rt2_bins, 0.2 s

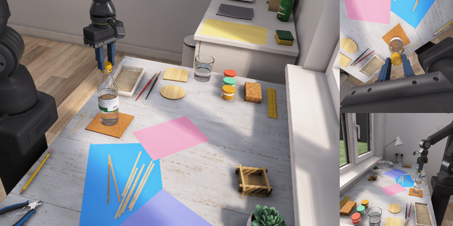R 136 -267 227, 0 -1 -100, -92 40 -1, 30. Camera -655 -639 693, 79 16 -60, 25 -97 7

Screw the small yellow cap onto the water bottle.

0 128 128 123 128 128 85 255
